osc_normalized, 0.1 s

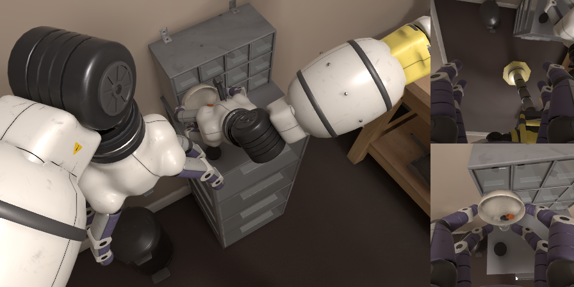R 856 117 145, 78 -1 -63, -6 -100 -6, 111, tips 29 -70 234, 29 66 235, -29 38 232, -29 -38 232. L 571 360 354, 0 0 -100, 8 -100 0, 202, tips 29 117 235, 29 -117 235, -29 -117 235, -29 117 235. Camera 314 339 915, 47 -21 -86, -50 -87 -6

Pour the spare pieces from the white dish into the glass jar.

[0.005, 0.002, -0.002, -0.013, -0.003, 0.009, 0.05, 0.000, 0.029, -0.006, 0.000, -0.037, -0.006, 0.000, -0.039, -0.010, 0.000, 0.038, -0.010, 0.000, 0.000, 0.000, 0.000, 0.000, 0.000, -1.00, 0.000, 0.000, 0.000, 0.000, 0.000, 0.000, 0.000, 0.000, 0.000, 0.000, 0.000, 0.000]
